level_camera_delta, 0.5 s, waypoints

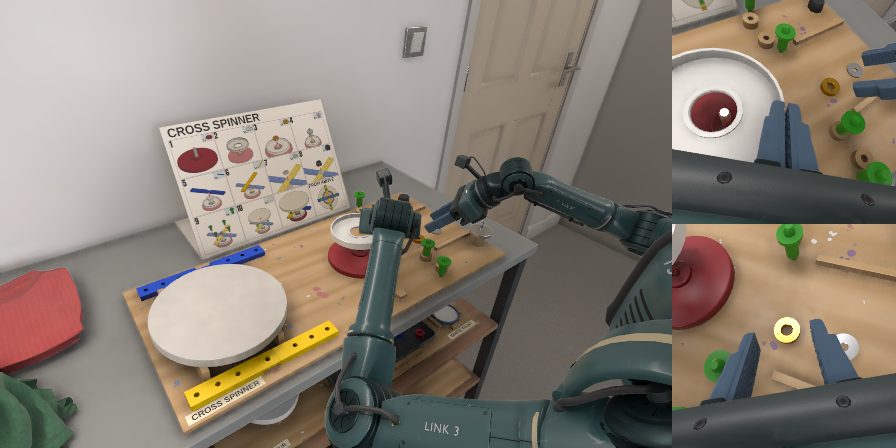R 245 514 823, -64 71 28, 40 0 92, 47. L 125 480 737, 11 60 79, 99 0 -14, 2. Base. Camera 588, 2 54 84, 100 -3 0

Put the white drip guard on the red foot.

R500500500 L505506506501502501503 B500500500
